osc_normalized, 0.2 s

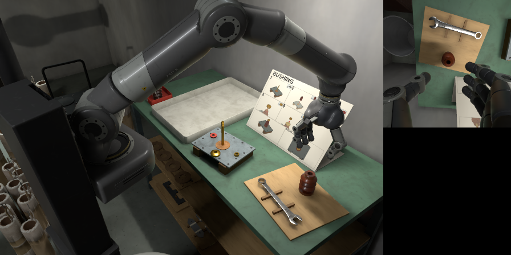R 607 -373 229, 0 0 -100, 19 98 0, 72, tips 0 -48 175, 30 47 178, 0 47 178, -30 47 178. Base. Camera -217 -651 885, 55 60 -58, 70 -71 -6

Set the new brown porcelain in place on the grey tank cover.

[0.004, 0.008, -0.126, 0.000, 0.000, 0.000, 0.05, 0.000, 0.000, 0.000, 0.000, 0.000, 0.000, 0.000, 0.000, 0.000, 0.000, 0.000, 0.000, 0.000, 0.000, 0.000]
